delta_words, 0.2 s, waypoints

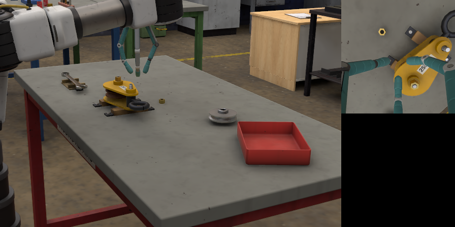R -97 409 1662, 1 100 0, -84 1 -54, 36, tips 0 -24 200, 21 12 200, -21 12 200. Base. Camera 516, 0 31 95, 100 -1 0

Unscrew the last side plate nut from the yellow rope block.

R left 56 up 10 near 8 cw 32 close 1t500500500i499500500m500500500
